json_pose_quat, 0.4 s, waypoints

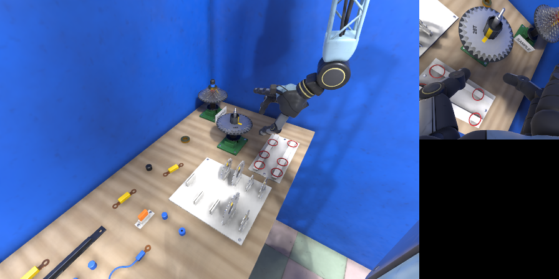R 634 -223 125, 51 32 -80, 79 -54 29, 65, tips 0 -51 176, 30 125 157, 0 38 166, -30 119 162. Camera 184 282 597, 64 -39 -66, -53 -85 -1
{"arm": {"position": [0.634, -0.223, 0.125], "rotation": [0.007, -0.818, -0.480, -0.318], "gripper": 0.065, "thumb": [0.000, -0.051, 0.176], "index": [0.030, 0.125, 0.157], "middle": [0.000, 0.038, 0.166], "ring": [-0.030, 0.119, 0.162]}}

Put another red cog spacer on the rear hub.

{"arm": {"position": [0.615, -0.252, 0.094], "rotation": [-0.009, -0.782, -0.614, -0.110], "gripper": 0.049, "thumb": [0.000, -0.040, 0.167], "index": [0.030, 0.124, 0.157], "middle": [0.000, 0.035, 0.161], "ring": [-0.030, 0.125, 0.157]}}
